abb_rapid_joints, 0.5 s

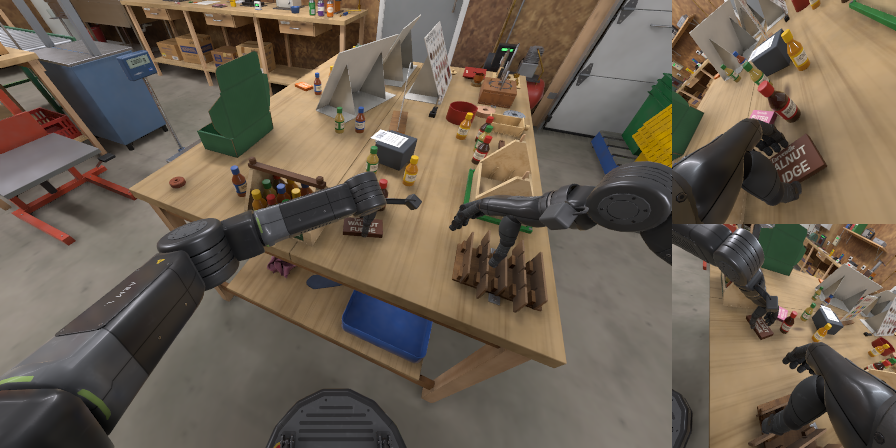R joints 34 77 -25 124 84 -64 18, 398 -281 983, -7 16 -98, 91 42 0, 86, tips 15 -3 125, 21 97 126, 4 97 125, -12 98 122, -28 98 106. L joints 69 3 -77 75 32 -78 65, 555 -83 865, -1 0 -100, -99 11 1, 54, tips 15 -12 125, 21 -81 125, 4 -81 125, -12 -83 122, -28 -81 110. Torso joints 292. Base. Head 0 46. Camera 93 -3 1381, 67 0 -75, 0 -100 0
T_ROB_R: MoveAbsJ [34.4,76.8,-25.2,123.6,83.9,-64.0,17.7], vmax, fine, tool0;
T_ROB_R: g_MoveTo 85.7;
T_ROB_R: Set_thumb [14.6,-3.4,124.7];
T_ROB_R: Set_index [21.3,97.3,125.7];
T_ROB_R: Set_middle [4.1,97.4,125.4];
T_ROB_R: Set_ring [-12.4,97.9,122.0];
T_ROB_R: Set_little [-28.0,98.1,105.7];
T_ROB_L: MoveAbsJ [69.1,2.9,-77.1,75.1,31.8,-77.5,64.6], vmax, fine, tool0;
T_ROB_L: g_MoveTo 53.9;
T_ROB_L: Set_thumb [15.2,-12.0,124.5];
T_ROB_L: Set_index [21.5,-80.7,125.5];
T_ROB_L: Set_middle [3.9,-81.0,124.9];
T_ROB_L: Set_ring [-12.1,-82.6,121.9];
T_ROB_L: Set_little [-27.7,-81.2,109.5];
Set_torso [291.8];
Set_base [0.0,0.0,0.0];
Set_head [0.0,45.9];

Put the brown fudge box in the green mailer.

T_ROB_R: MoveAbsJ [34.5,76.8,-25.2,123.6,83.9,-64.1,17.7], vmax, fine, tool0;
T_ROB_R: g_MoveTo 85.3;
T_ROB_R: Set_thumb [15.1,-2.7,124.7];
T_ROB_R: Set_middle [4.2,97.5,125.4];
T_ROB_R: Set_ring [-12.4,98.0,122.0];
T_ROB_R: Set_little [-27.8,97.4,106.1];
T_ROB_L: MoveAbsJ [68.2,2.8,-77.7,74.3,31.0,-76.3,64.9], vmax, fine, tool0;
T_ROB_L: g_MoveTo 36.8;
T_ROB_L: Set_thumb [16.1,-28.7,122.2];
T_ROB_L: Set_index [20.6,-72.4,124.7];
T_ROB_L: Set_middle [3.8,-76.7,124.3];
T_ROB_L: Set_ring [-12.1,-76.2,121.5];
T_ROB_L: Set_little [-27.7,-76.9,109.4];
